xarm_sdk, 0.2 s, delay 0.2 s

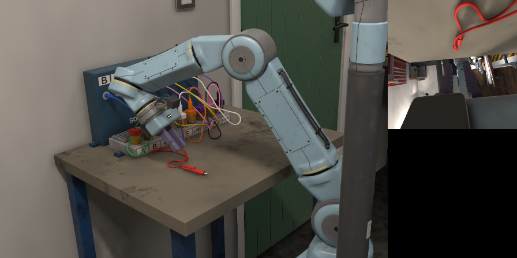R 432 148 72, -61 -20 -76, 32 -95 0, 18. Camera -374 836 504, 69 -64 -34, -70 -72 -5
arm.set_servo_cartesian([432.3, 148.2, 71.9, -179.7, 40.2, 18.7])
arm.set_gripper_position(213)

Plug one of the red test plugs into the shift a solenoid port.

arm.set_servo_cartesian([388.0, 133.2, 27.9, -179.9, 39.9, 17.6])
